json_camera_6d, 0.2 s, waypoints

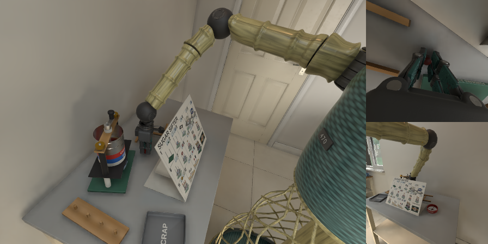R -188 137 910, -14 78 61, -8 60 -79, 15. Base. Camera 720, 14 -78 -61
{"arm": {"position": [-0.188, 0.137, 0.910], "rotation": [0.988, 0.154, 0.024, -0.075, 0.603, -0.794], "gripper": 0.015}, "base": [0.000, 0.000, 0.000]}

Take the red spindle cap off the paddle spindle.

{"arm": {"position": [-0.189, 0.145, 0.916], "rotation": [0.987, 0.157, 0.021, -0.079, 0.605, -0.793], "gripper": 0.000}, "base": [0.000, 0.000, 0.000]}
